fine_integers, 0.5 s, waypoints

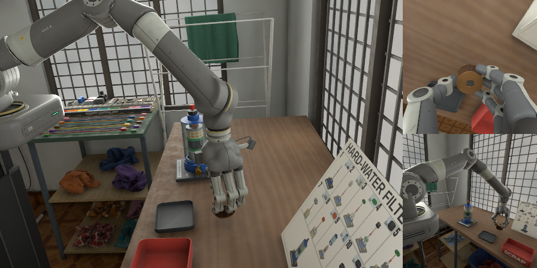R 708 -60 921, 0 0 -100, 53 -85 0, 52, tips 0 -39 175, 30 21 178, 0 36 178, -30 21 178. Base. Camera 844 -839 1437, -21 90 -38, 98 19 -8
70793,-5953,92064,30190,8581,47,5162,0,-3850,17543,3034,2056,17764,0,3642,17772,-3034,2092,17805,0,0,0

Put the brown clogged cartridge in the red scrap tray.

62227,-22675,93756,31196,3721,14,3675,0,-2861,17321,3034,1603,17627,0,3207,17700,-3034,1590,17670,5,1,-1
